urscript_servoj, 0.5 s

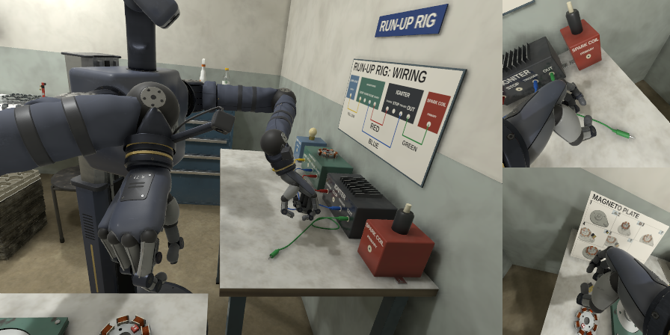R joints 94 87 -76 135 -117 113 -59, 401 -430 219, 25 5 -97, 18 -98 0, 11, tips 17 28 106, 17 66 107, 6 43 74, -10 40 66, -21 39 59. L joints 93 27 -103 112 -128 72 -58, 522 5 79, 0 -37 -93, -93 -33 13, 11, tips 18 -28 106, 18 -66 108, 7 -44 74, -10 -40 66, -22 -39 60. Torso joints 673. Base. Camera 561 -677 494, -24 89 -38, 95 30 11
servoj([1.6393, 1.5166, -1.3221, 2.3475, -2.0435, 1.9648, -1.0275]) # right
rq_move(225) # right
set_thumb([0.017, 0.028, 0.106]) # right
set_index([0.017, 0.066, 0.107]) # right
set_middle([0.006, 0.043, 0.074]) # right
set_ring([-0.010, 0.040, 0.066]) # right
set_little([-0.021, 0.039, 0.059]) # right
servoj([1.6187, 0.4653, -1.7994, 1.9555, -2.2341, 1.2591, -1.0046]) # left
rq_move(225) # left
set_thumb([0.018, -0.028, 0.106]) # left
set_index([0.018, -0.066, 0.108]) # left
set_middle([0.007, -0.044, 0.074]) # left
set_ring([-0.010, -0.040, 0.066]) # left
set_little([-0.022, -0.039, 0.060]) # left
set_torso([0.673])
set_base([0.000, 0.000, 0.0000])

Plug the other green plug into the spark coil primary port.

servoj([1.6454, 1.5138, -1.3166, 2.3442, -2.0374, 1.9722, -1.0323]) # right
set_thumb([0.017, 0.029, 0.106]) # right
set_middle([0.006, 0.044, 0.074]) # right
set_ring([-0.010, 0.040, 0.065]) # right
servoj([1.6363, 0.4991, -1.8458, 1.9739, -2.2674, 1.0239, -1.2749]) # left
rq_move(223) # left
set_little([-0.021, -0.039, 0.060]) # left
set_torso([0.670])
set_base([0.000, 0.000, 0.0003])
